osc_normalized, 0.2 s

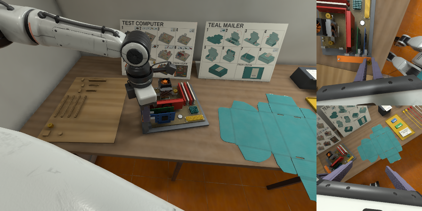R 369 -220 389, 42 3 -91, -34 -92 -19, 128. L 390 191 120, 0 0 -100, -71 -70 0, 18. Base. Camera 141 30 529, 59 26 -77, 40 -92 0

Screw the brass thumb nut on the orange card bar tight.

[0.000, 0.000, 0.000, 0.000, 0.000, 0.000, -1.00, -0.004, -0.002, 0.000, -0.001, 0.000, -0.666, 0.81, 0.000, 0.000, 0.000]
